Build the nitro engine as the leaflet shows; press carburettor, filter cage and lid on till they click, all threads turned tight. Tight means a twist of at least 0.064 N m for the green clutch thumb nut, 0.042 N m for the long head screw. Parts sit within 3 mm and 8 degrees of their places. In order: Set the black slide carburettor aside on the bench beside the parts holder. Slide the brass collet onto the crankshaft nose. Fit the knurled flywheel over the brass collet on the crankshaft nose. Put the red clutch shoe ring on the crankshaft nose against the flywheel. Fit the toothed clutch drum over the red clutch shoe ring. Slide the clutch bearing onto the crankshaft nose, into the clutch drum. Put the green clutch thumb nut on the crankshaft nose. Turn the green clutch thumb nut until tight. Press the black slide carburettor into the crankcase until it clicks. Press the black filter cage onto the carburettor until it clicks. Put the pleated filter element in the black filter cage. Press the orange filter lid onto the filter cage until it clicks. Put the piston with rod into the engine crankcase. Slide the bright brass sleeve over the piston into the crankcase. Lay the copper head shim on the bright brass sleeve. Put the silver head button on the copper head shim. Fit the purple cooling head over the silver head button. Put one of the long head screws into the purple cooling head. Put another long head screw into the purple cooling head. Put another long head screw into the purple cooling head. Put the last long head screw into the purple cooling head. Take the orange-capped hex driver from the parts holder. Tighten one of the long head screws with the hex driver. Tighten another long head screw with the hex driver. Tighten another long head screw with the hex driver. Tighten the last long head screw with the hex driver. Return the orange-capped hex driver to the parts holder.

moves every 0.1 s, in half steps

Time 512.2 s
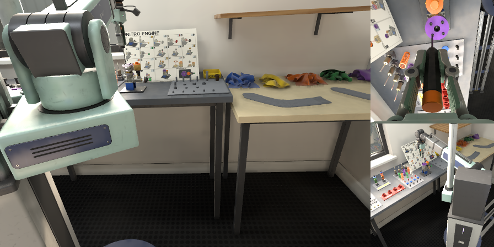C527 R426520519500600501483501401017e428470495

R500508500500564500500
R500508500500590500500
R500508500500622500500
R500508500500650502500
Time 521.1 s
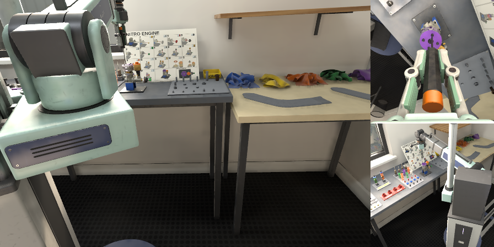C527 R426520519500600500550500586017e428470495

R500506500502606500500
R500506502500578500500
R500506502500564500500
R500506502500560500500
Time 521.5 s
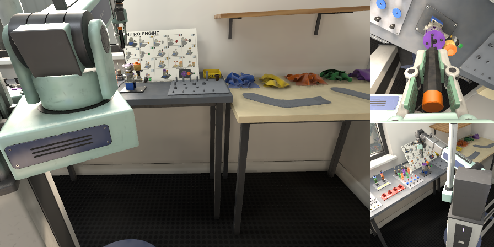C527 R426520519500600500588500548017e428470495

R500506500502554500500
R500500500502530500500
R500494500500494500500
R500494502500440500500
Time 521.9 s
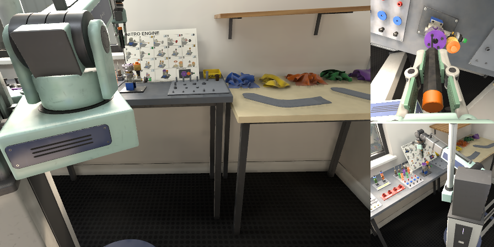C527 R426520519500600500593500536017e428470495

R500494500500392500500
R500496500500358500500
R500498500500342500500
R500498500500336500500
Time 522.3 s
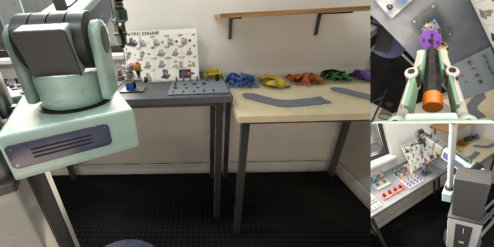C527 R426519519500600500547500588017e428470495

R500500500500332500500
R500500500498332500500
R500500502498332500500
R500500502498332500500
